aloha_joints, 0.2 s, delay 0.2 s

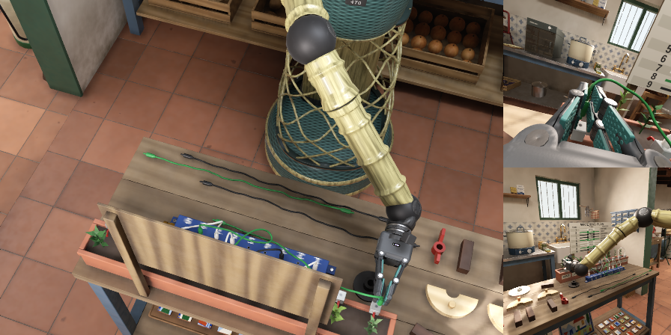R joints 103 -11 36 68 27 69 135, 1037 154 968, 99 -15 -4, -15 -99 0, 11. Torso joints 642. Base. Camera 1556 -59 2308, -51 -10 -85, -18 98 0
[1.804, -0.192, 0.628, 1.182, 0.466, 1.200, 2.353, 0.10, 0.642, 0.000, 0.000, 0.000]

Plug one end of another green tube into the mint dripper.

[1.799, -0.190, 0.625, 1.183, 0.462, 1.201, 2.357, 0.05, 0.642, 0.000, 0.000, 0.000]
